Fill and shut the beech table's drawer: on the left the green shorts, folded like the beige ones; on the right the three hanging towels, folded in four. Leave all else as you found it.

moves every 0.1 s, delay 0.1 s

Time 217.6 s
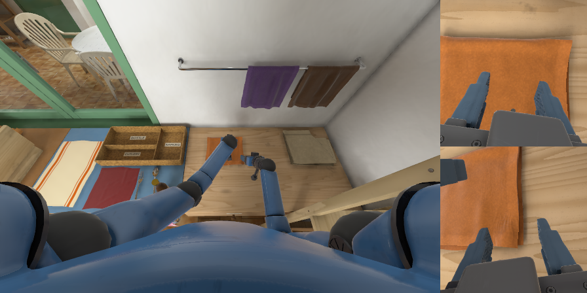C558 R542705359476575561597521513059e555653244 L515703385502583556599507486059e472640285 E500558

Re500519499 Le498521498
Re500520499 L500499500e499521498
Re500520500 Le499521499
Re500520501 Le500521500
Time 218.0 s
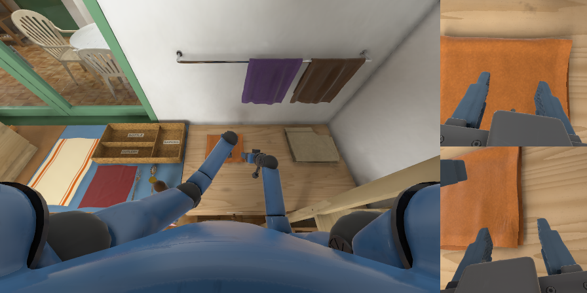C558 R542696359476575561597521513059e555652243 L515693385502583556599507486059e471640284 E500558

Re500520502 Le500520500
Re500520502 Le500520501
Re500520503 Le500520501
Re500520503 Le501519501
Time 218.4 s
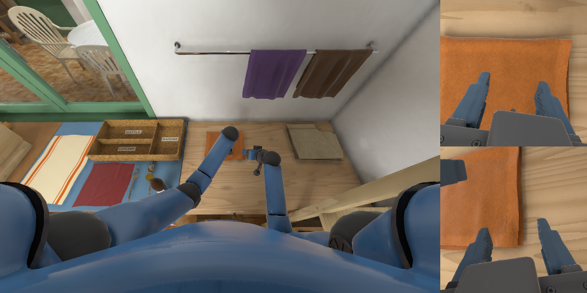C558 R542687359476575561597521513059e555652244 L515684385502583556599507486059e471640284 E500558

Re500520504 Le501519502
Re500520504 Le501519502
Re500520505 Le501518503
Re500520505 Le502518503
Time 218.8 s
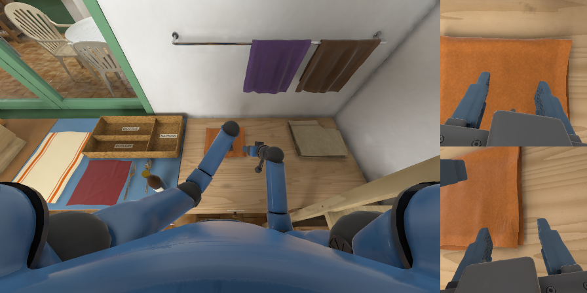C558 R542677359476575561597521513059e555652245 L515675385502583556599507486059e472639285 E500558

Re500520506 Le502518503
Re500520507 Le502518504
Re500520508 Le502517504
Re500520508 L500500500e502517504
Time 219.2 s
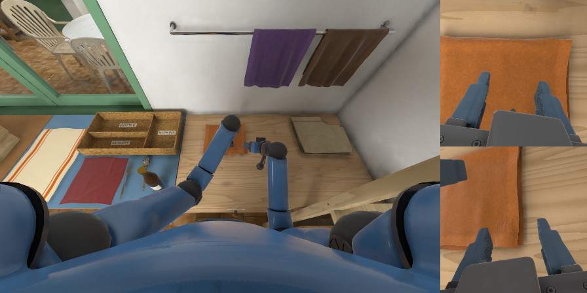C558 R542668359476575561597521513059e555652248 L515666385502583556599507486059e473638287 E500558

Re500519508 Le502516504
Re500516507 Le502514504
Re500513506 Le502510503
Re500510505 Le502508503
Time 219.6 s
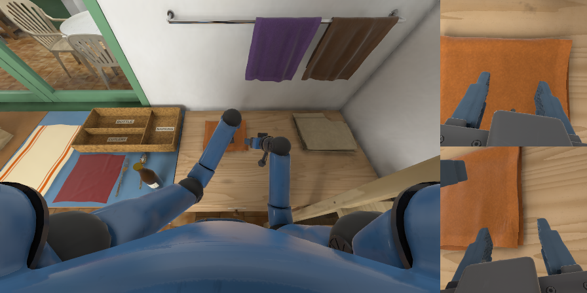C558 R542661359476575561597521513059e555653252 L515659385502583556599507486059e474637288 E500558

R500501500e500508504 Le501507502
Re500507503 L500501500
hold
hold
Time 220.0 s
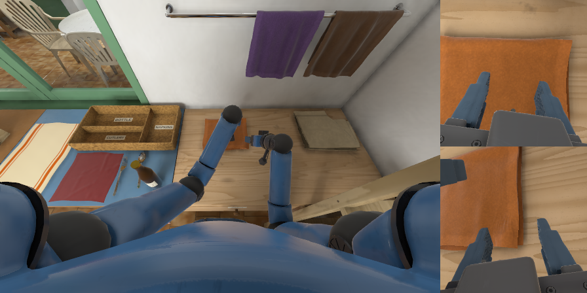C558 R542657359476575561597521513059e555652254 L515654385502583556599507486059e474636289 E500558

hold
hold
R499500500 L504501501
R498500501501500499500 L508501503
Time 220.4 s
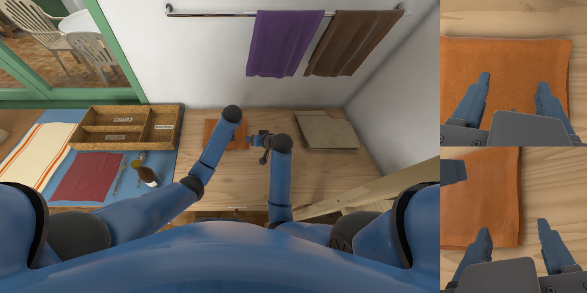C558 R542656359476575561597521513059e555652254 L515654385502583556599507486059e474636290 E500558

R497501501 L513501504499501501500
R497501501 L516501505499500502500
R497502501501500500500 L519502507499500502500
R496502501502500499497 L520503508499500502497
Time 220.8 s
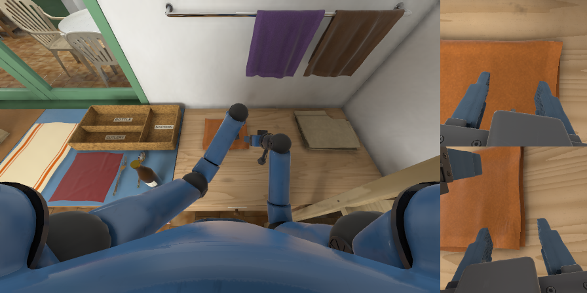C558 R541656360476575562597520513059e555652254 L521655387500583555599509486059e478633292 E500558

R496503501 L520505507498500502500
R497504502501500499500 L518506507498500502496
R497505502501500499500 L516507507
R497506501502501499495 L515508507499500501500
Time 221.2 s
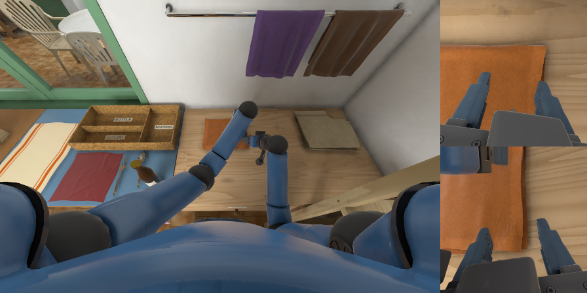C558 R540658360478574564597518513056e555652252 L529657391498585553598512486055e484626297 E500558

R497506501 L513508506498500502500
R497506501501500499500 L511509506498500502500
R498507501501500499500 L509510506499500502500
R498509502501500499500 L508511507499500502500
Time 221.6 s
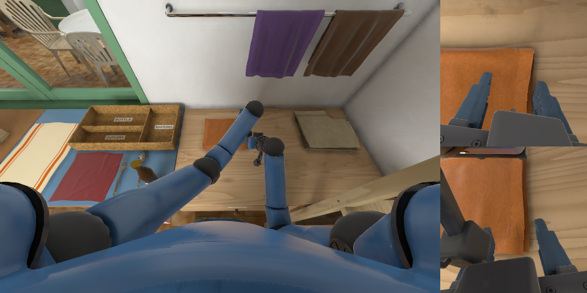C558 R538661361479573565598516513053e554652251 L535661394495586551598514485055e489620300 E500558

R498511502 L508512507499500501497
R498513501501500500500 L506514506
R498515501 L504515504
R499514501 L502514503
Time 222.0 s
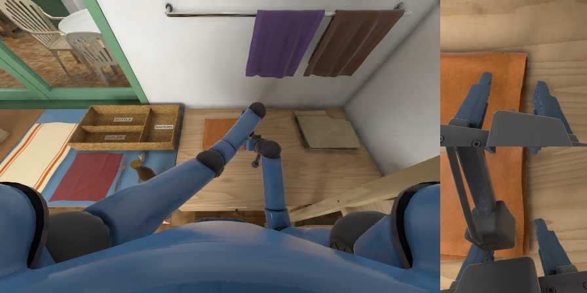C558 R538665362480572566598516513053e554652249 L538666396494587550598516485055e492614304 E500558

R500511500 L501511501
R500508499 L500507500
hold
L500501500
